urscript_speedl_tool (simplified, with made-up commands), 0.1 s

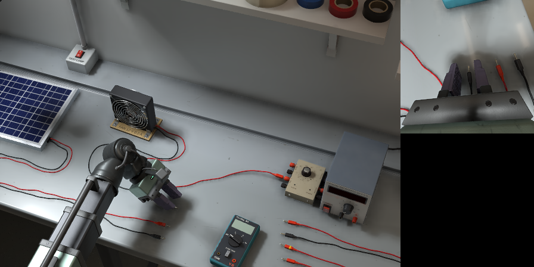R -130 1332 833, 66 68 -32, -45 0 -90, 26. Base. Camera 1367, -3 79 62, 100 4 0

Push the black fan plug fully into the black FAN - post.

speedl(in_tool([-0.045, 0.001, 0.041, 0.00, 0.00, 0.00]), a=5)
rq_move(183)
set_base([0.000, 0.000, 0.00])
